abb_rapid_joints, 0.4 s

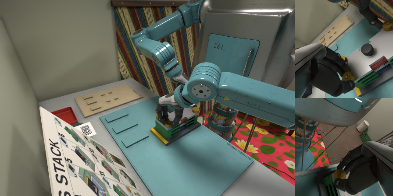R joints 67 30 -81 110 94 -70 -55, 314 -25 96, 0 0 -100, -61 79 0, 18, tips 14 31 123, 24 64 124, 6 64 124. L joints 58 27 -62 96 74 -68 -29, 455 29 97, 0 0 -100, -10 99 0, 18, tips 16 -30 124, 24 -63 125, 6 -63 125. Torso joints 322. Base. Camera 752 323 443, -49 -70 -52, -82 57 0
T_ROB_R: MoveAbsJ [67.5,29.5,-81.1,109.9,93.6,-69.9,-54.8], vmax, fine, tool0;
T_ROB_R: g_MoveTo 17.8;
T_ROB_R: Set_thumb [13.7,31.1,123.4];
T_ROB_R: Set_index [23.7,63.6,124.5];
T_ROB_R: Set_middle [5.8,64.2,124.4];
T_ROB_L: MoveAbsJ [58.2,26.7,-61.7,95.8,73.8,-67.6,-28.7], vmax, fine, tool0;
T_ROB_L: g_MoveTo 17.9;
T_ROB_L: Set_thumb [16.0,-29.8,123.8];
T_ROB_L: Set_index [23.8,-62.6,125.0];
T_ROB_L: Set_middle [6.5,-62.8,125.2];
Set_torso [321.7];
Set_base [0.0,0.0,0.0];

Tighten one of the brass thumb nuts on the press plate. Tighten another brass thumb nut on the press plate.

T_ROB_R: MoveAbsJ [65.6,35.3,-81.6,119.1,80.5,-60.0,-29.4], vmax, fine, tool0;
T_ROB_R: g_MoveTo 2.2;
T_ROB_R: Set_thumb [19.6,56.7,113.2];
T_ROB_R: Set_index [21.7,54.2,121.3];
T_ROB_R: Set_middle [5.3,52.4,119.5];
T_ROB_L: MoveAbsJ [62.2,22.0,-62.4,84.4,86.7,-76.1,-55.2], vmax, fine, tool0;
T_ROB_L: g_MoveTo 1.3;
T_ROB_L: Set_thumb [16.2,-52.1,115.9];
T_ROB_L: Set_index [22.1,-52.5,121.4];
T_ROB_L: Set_middle [5.3,-52.1,120.6];
